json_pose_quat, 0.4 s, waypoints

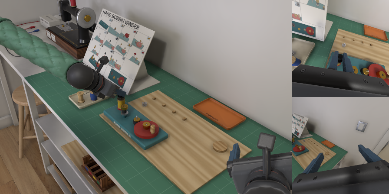R 627 -396 300, 89 42 -17, 45 -79 43, 110. L 744 212 105, 78 -4 -63, -5 -100 0, 15. Camera 129 -547 716, 59 60 -54, 71 -70 1
{"right": {"position": [0.627, -0.396, 0.300], "rotation": [0.004, 0.690, 0.328, 0.645], "gripper": 0.110}, "left": {"position": [0.744, 0.212, 0.105], "rotation": [0.012, 0.903, -0.020, 0.430], "gripper": 0.015}}

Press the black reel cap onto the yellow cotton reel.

{"left": {"position": [0.744, 0.212, 0.098], "gripper": 0.007}}
